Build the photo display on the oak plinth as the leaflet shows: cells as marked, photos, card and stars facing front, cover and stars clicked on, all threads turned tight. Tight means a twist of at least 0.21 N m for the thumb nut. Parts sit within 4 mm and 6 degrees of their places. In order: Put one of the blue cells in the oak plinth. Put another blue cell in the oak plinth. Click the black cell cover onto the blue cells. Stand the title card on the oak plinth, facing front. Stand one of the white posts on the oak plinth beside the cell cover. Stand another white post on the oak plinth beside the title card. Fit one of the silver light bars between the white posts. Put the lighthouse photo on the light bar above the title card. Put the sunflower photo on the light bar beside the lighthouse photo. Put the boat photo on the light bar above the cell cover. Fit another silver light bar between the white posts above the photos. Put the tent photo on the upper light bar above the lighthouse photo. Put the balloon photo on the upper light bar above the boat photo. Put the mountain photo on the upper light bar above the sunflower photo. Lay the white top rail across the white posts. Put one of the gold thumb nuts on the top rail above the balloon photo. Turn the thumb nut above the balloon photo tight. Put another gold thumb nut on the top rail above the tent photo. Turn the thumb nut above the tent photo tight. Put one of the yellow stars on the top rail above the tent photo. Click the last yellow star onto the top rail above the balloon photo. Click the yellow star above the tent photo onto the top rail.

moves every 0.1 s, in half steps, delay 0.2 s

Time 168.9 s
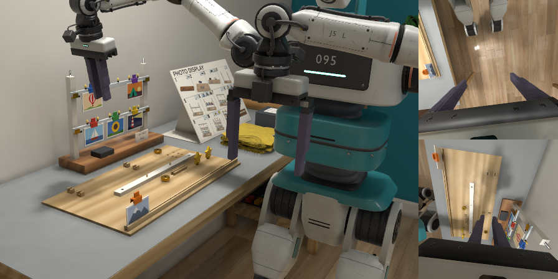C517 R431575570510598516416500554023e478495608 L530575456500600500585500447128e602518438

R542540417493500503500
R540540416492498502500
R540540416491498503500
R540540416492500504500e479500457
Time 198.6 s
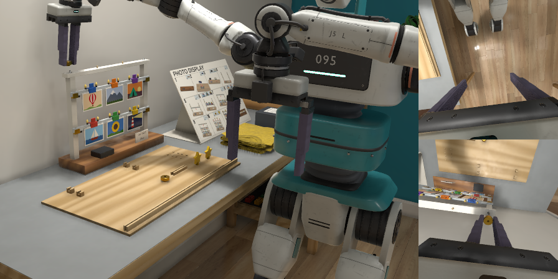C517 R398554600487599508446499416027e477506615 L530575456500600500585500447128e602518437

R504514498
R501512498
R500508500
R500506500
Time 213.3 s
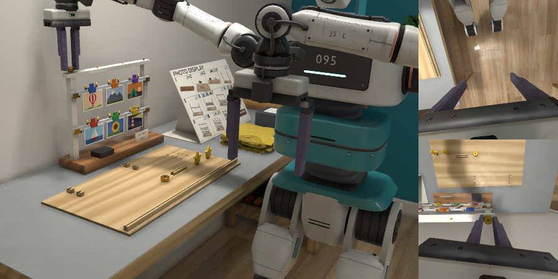C517 R399557599499600501421500438027e472507610 L530575456500600500585500447128e602518437

R500502500500598500500
R499502502499598502500
R500502500499598502500
R500502500498598499500
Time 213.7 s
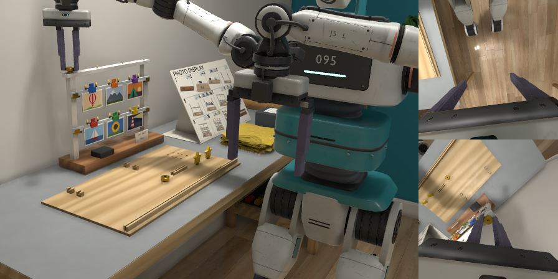C517 R399557599499600501400499509027e472506609 L530575456500600500585500447128e602518437

R500502500498596499500
R500502500500596500500e502500501
R500502500499596502500
R500502500499590502521
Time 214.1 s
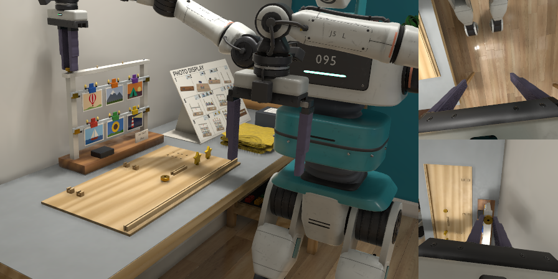C517 R399557599499600501426499567027e473504609 L530575456500600500585500447128e602518437

R500502500500556500500
R500502500500520500500
hold
R500500500500492500500
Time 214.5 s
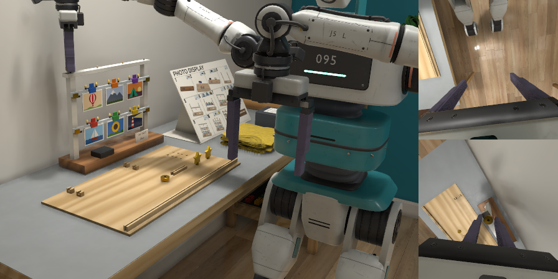C517 R399558599499600501470499595047e473504609 L530575456500600500585500447128e602518437

R498500499500458500500
R498500499500422500500
R499500502501406498500
R502500501501404498500
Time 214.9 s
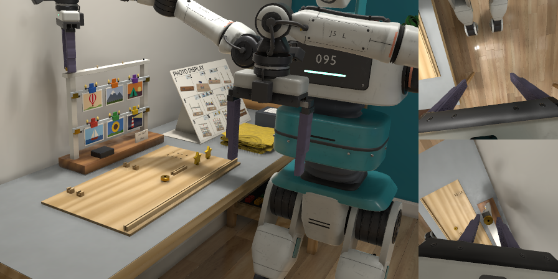C517 R399558599499600500442499582048e473505609 L530575456500600500585500447128e602518437

R500500500500404500500
R500498500500402500500
R500500500503402499500
R500500500503404499500
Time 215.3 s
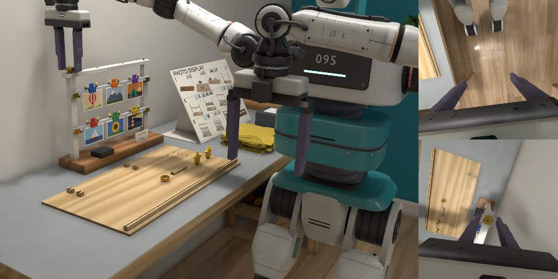C517 R399558599499600500405499530048e472506610 L530575456500600500585500447128e602518437

R500500500501404498500
R500500500501404498500
R500500500500404500500
R500500500500402500500
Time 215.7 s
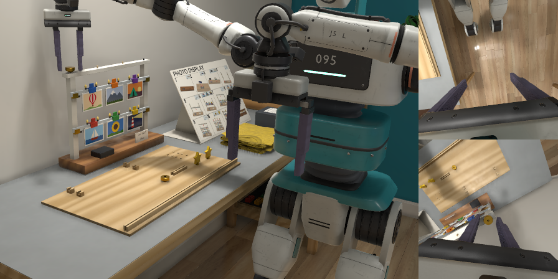C517 R399558599499600501409500458048e472507610 L530575456500600500585500447128e602518437

R500502500501402498500
R500502500503410499500
R500500500502446501500
R500498500500482500500
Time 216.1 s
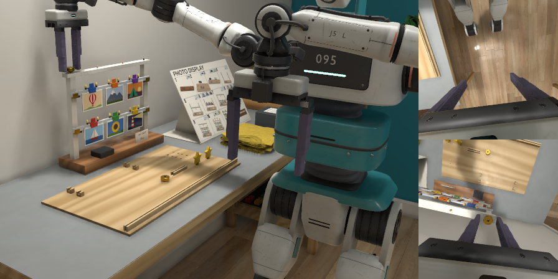C517 R399558599499600500461500408048e471508610 L530575456500600500585500447128e602518437

hold
hold
hold
R501500498500500500460
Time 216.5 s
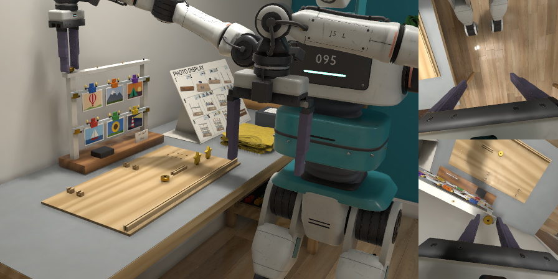C517 R399558599499600500477500403048e471509610 L530575456500600500585500447128e602518437

R501500498500500500460
R500500500500500500460
R500500500500500500460
R500500500500500500490
R500500500500500500490
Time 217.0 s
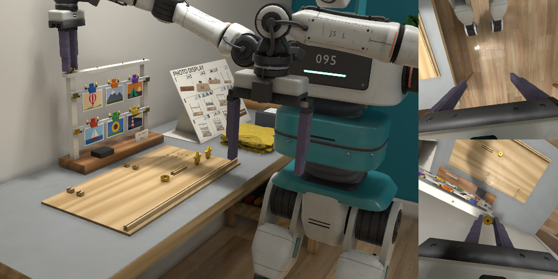C517 R399558599499600500477500403027e472509610 L530575456500600500585500447128e602518437

R500500500500500500490
R500502500
R500502500500508500500
R500502500500542500500
R500502500500578500500
R500502500500594500500
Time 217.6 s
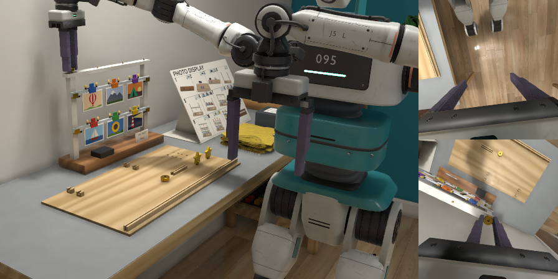C517 R399558599499600500470500405027e472509610 L530575456500600500585500447128e602518437

R500502500500596500500
R499502502500596500500
R499502502499596502500
R502502501499596502500
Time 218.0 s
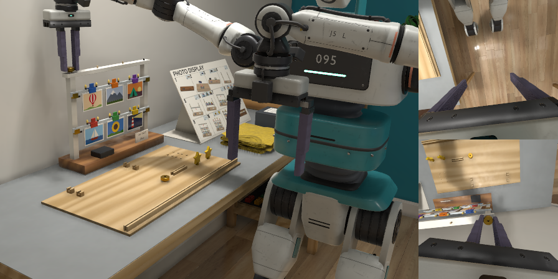C517 R399558599499600501415500447027e472507610 L530575456500600500585500447128e602518437

R500502500498598499500e501504498
R500502500498598499500
R500502500498596499500
R500502500499596502500
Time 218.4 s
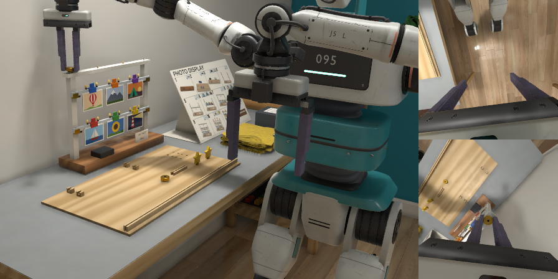C517 R399558599499600501400499509027e472507610 L530575456500600500585500447128e602518437

R500502500500598500500
R500502500498598499500
R500502500499590502521
R500502500500554500500
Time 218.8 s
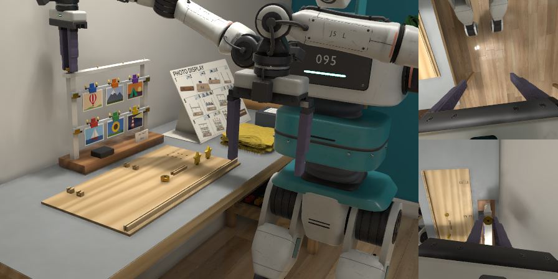C517 R399558599499600501440499580027e473505609 L530575456500600500585500447128e602518437

R500502500500518500500
hold
R500502500500500500500
hold
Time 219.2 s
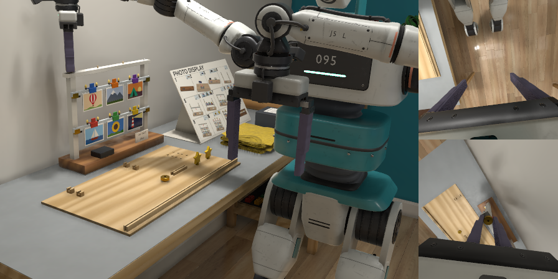C517 R399558599499600501470499595037e473504609 L530575456500600500585500447128e602518437

R500498500500492500500
R500500500500458500500
R500500500500422500500
R500500500501406498500
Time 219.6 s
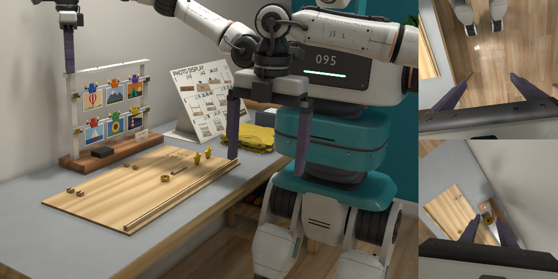C517 R399558599499600501464499593048e473504609 L530575456500600500585500447128e602518437

R500500500501404498500
R500500500501404498500
R500500500500404500500
R500500500500404500500
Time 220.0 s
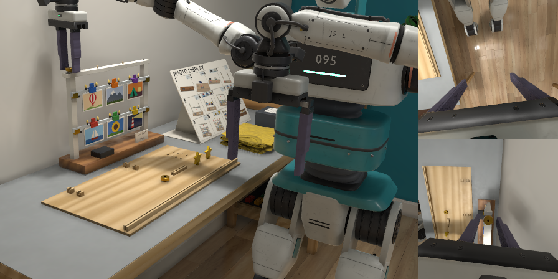C517 R399558599499600501412499547048e472506609 L530575456500600500585500447128e602518437

R500500500503402499500
R500500500503402499500
R500500500501404498500
R500500500500404500500
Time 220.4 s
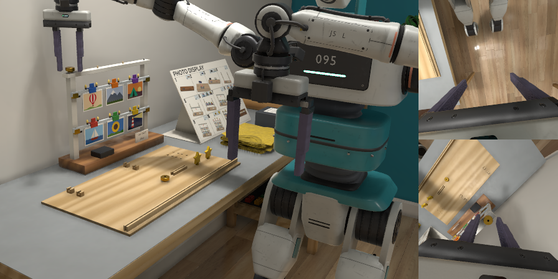C517 R399558599499600501401499484048e472507610 L530575456500600500585500447128e602518437

R500500500500404500500
R500500500501404498500
R500500500501410498500
R500502500503444499500
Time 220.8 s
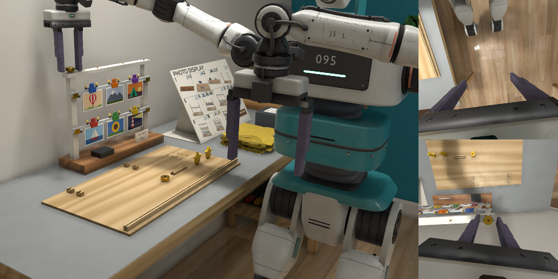C517 R399558599499600500445499416048e472509610 L530575456500600500585500447128e602518437

R500500500502480501500
hold
hold
hold
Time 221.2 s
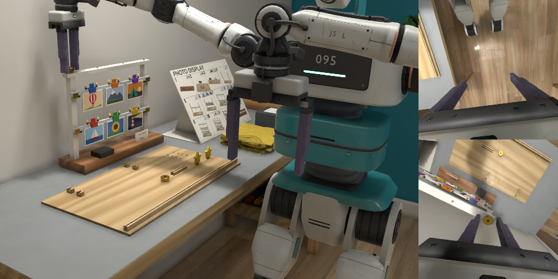C517 R399558599499600501477501403048e472509611 L530575456500600500585500447128e602518437

R500498500500502500460
R500498500500502500460
R500500500500500500460
R500500500500500500460
R500500500500500500473
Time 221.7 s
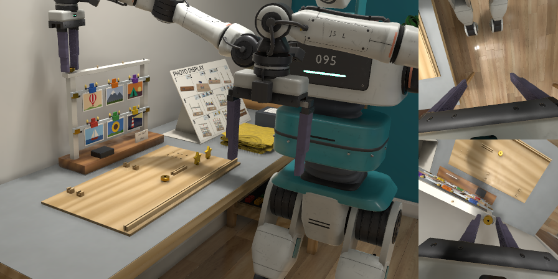C517 R399558599499600501476501403033e472509610 L530575456500600500585500447128e602518437

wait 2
R500502500
R500502500500506500500
R500504500498540499500
R500504500498578499500
R500504500500594500500
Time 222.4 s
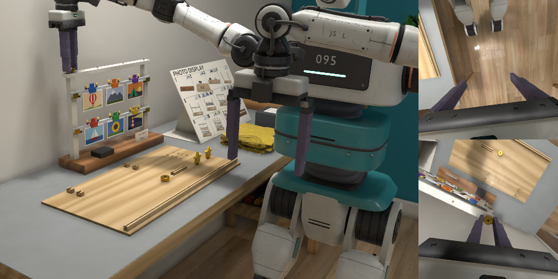C517 R399558599499600501475501403027e472509610 L530575456500600500585500447128e602518437

R500504500499598502500
R500504500499598502500
R499502502498598499500
R499502502498598499500
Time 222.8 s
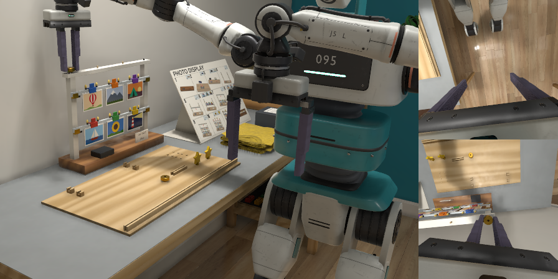C517 R399558599499600501421499439027e472508610 L530575456500600500585500447128e602518437

R500502500500598500500e500500500
R501502498500596500500
R500502500497596501500
R500502500497596501500
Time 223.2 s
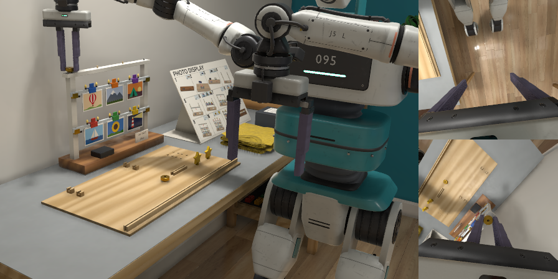C517 R399558599499600501400499509027e472506610 L530575456500600500585500447128e602518437

R500502500498598499500
R501502498498598499500
R500502500500590500521
R500502500500554500500
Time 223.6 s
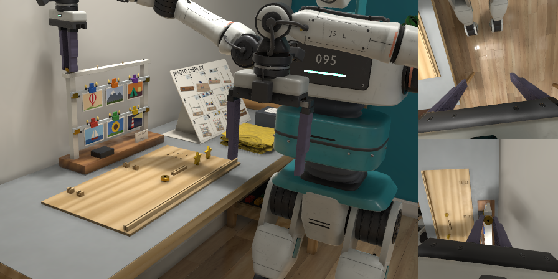C517 R399558599499600501440499580027e473504609 L530575456500600500585500447128e602518437

R500502500500518500500
hold
R500502500500500500500
hold
